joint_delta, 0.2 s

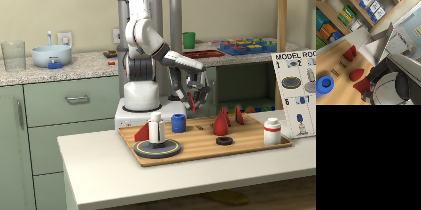R joints -4 15 97 19 90 -149, 559 191 128, 14 14 -98, -30 95 9, 0, tips 22 57 176, 33 77 178, 10 77 177, -14 60 79, -31 60 72. Torso joints 368. Base. Camera 2207 110 602, -96 -2 -28, -1 100 -3

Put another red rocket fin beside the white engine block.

R529554398454568488500t502517494i499493497m499493497r500500500l501500500 B500500500
